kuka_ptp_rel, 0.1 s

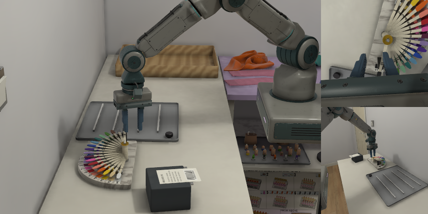R joints -37 49 -17 82 16 52 84, 602 262 119, 1 -1 -100, 93 36 1, 35. Torso joints 534. Base. Camera 434 1792 806, 5 -93 -37, -100 -5 0

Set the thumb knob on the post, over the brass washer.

PTP_REL {A1 2.41, A2 -2.25, A3 2.13, A4 5.01, A5 -1.89, A6 -3.22, A7 -8.90}
